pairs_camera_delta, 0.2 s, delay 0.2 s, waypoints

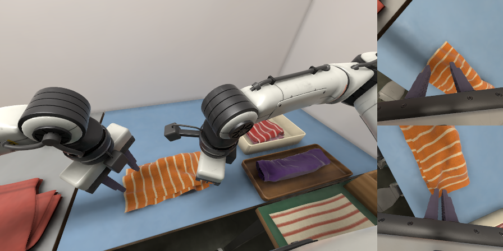R 46 135 402, -4 60 80, 23 -78 59, 8. L -173 147 388, 0 62 79, 40 -72 57, 51. Base. Head -15 42. Camera 435, 0 -74 -67

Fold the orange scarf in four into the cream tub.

R: position x=-8 y=+3 z=-3 rotation rx=-1.8 ry=+9.0 rz=+10.0 grip=+1 | L: position x=+4 y=-10 z=+11 rotation rx=-2.9 ry=+7.9 rz=+7.8 | base forward=+0 left=+0 turn_left=+0.0 | head pan=-0.9 tilt=+0.0
